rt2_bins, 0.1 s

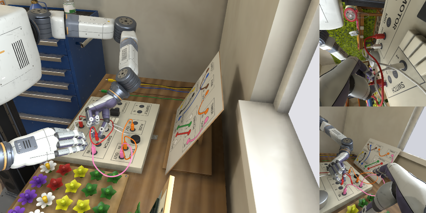R 463 -207 187, 4 56 -82, 67 60 44, 96, tips 15 -12 123, 21 106 124, 4 106 125, -13 107 122, -28 104 102. L 444 -32 79, 25 -71 -66, 94 34 -1, 0, tips 15 -35 124, 16 -55 125, 7 -45 63, -10 -43 56, -22 -41 51. Base. Camera 850 -546 661, -26 76 -60, 94 34 2

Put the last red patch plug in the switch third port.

0 128 128 128 128 128 128 0 128 128 128 128 128 128 128 128 128 128 128 128 128 128 128 128 128 128 128 128 128 255 128 128 128 128 128 128 128 128 128 128 128 128 128 128 128 128 128 128
